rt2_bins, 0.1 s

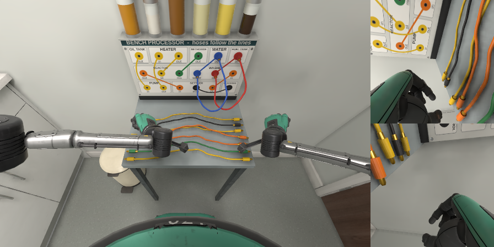R 446 -376 63, 10 -74 -67, 99 1 14, 10, tips 15 29 125, 15 65 125, 6 43 75, -10 41 66, -21 40 59. L 432 180 77, 10 68 -73, -99 1 -12, 10, tips 15 -29 124, 15 -65 126, 6 -44 74, -10 -40 66, -21 -39 60. Base. Head 0 50. Camera 103 0 579, 60 0 -80, 0 -100 0

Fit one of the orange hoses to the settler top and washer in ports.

0 129 143 126 129 130 125 227 128 128 128 128 128 128 128 128 128 128 128 128 128 128 128 128 128 125 129 129 131 228 128 128 128 128 128 128 128 128 128 128 128 128 128 128 128 128 128 128 128 128
